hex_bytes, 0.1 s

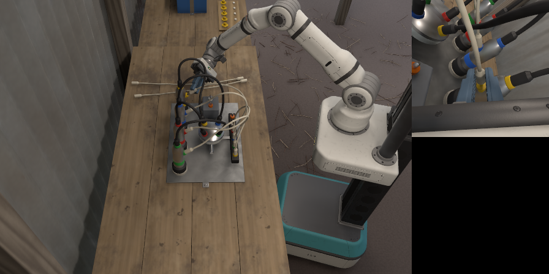R -44 1067 1125, -40 29 -87, -58 -81 0, 14. Base. Camera 2057, 0 77 63, 100 0 0

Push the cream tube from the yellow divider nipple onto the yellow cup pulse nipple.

7C7800827800800800FFE800800800
